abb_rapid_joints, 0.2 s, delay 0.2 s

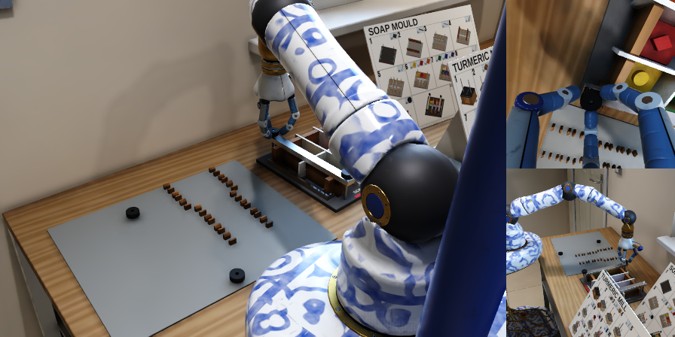R joints 18 65 -36 58 36 66 147, 566 -348 85, 0 -1 -100, -95 31 0, 29, tips 0 -22 146, 20 10 146, -19 12 146. Torso joints 507. Base. Camera -131 470 662, 57 -62 -54, -73 -68 1
MoveAbsJ [18.0,65.5,-36.4,58.1,35.9,65.9,147.1], vmax, fine, tool0;
g_MoveTo 28.9;
Set_thumb [0.0,-22.5,145.6];
Set_index [19.8,10.5,145.6];
Set_middle [-19.1,11.7,145.8];
Set_torso [506.6];
Set_base [0.0,0.0,0.0];

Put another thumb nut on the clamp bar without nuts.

MoveAbsJ [15.4,61.6,-36.0,61.5,34.2,66.2,142.9], vmax, fine, tool0;
g_MoveTo 34.2;
Set_thumb [0.0,-24.3,146.3];
Set_index [21.3,12.2,146.2];
Set_middle [-21.1,12.7,146.8];
